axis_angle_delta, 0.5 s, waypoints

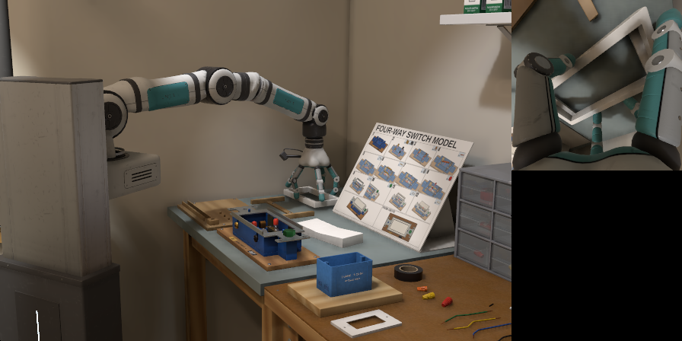R 766 -240 19, 0 0 -100, 84 -54 0, 103, tips 0 -61 147, 106 -35 135, 33 48 147, -34 48 146, -107 -35 134. Base. Camera -1103 -1153 521, 84 51 -20, 52 -86 -1

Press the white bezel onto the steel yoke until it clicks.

position: -4.8 -0.6 6.9; gripper: 8.8; thumb: 0.0 3.7 -0.9; index: -0.7 0.2 0.5; middle: -1.7 -2.8 -0.8; ring: 1.8 -2.8 -0.7; little: 0.8 0.2 0.6
base: 0.0 0.0 0.0
